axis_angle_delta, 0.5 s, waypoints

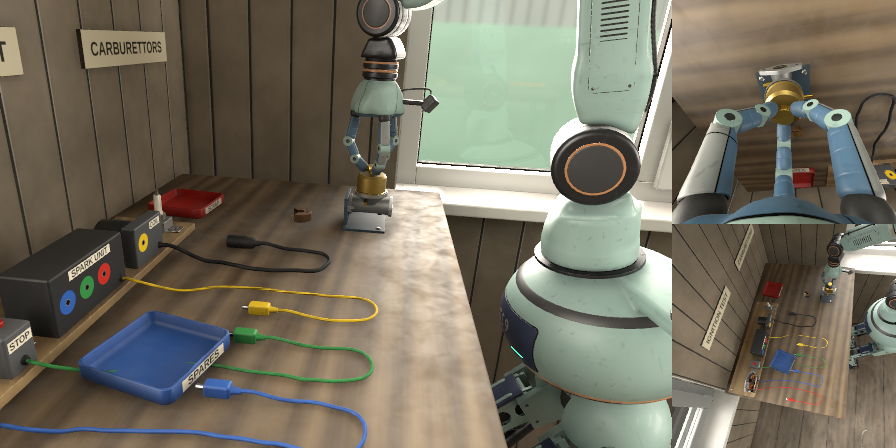R 286 -130 112, 0 0 -100, 75 66 0, 17, tips 0 -16 147, 15 9 146, -14 8 146. Base. Camera 403 728 325, -6 -93 -36, -100 5 4

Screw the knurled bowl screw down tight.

position: 0.1 0.0 0.0; rotation: 0.01 0.00 -1.00 69.0; gripper: 0.2; thumb: 0.0 1.4 -0.7; index: -1.7 -0.9 -1.0; middle: 1.5 -0.9 -0.9
base: 0.0 0.0 0.0
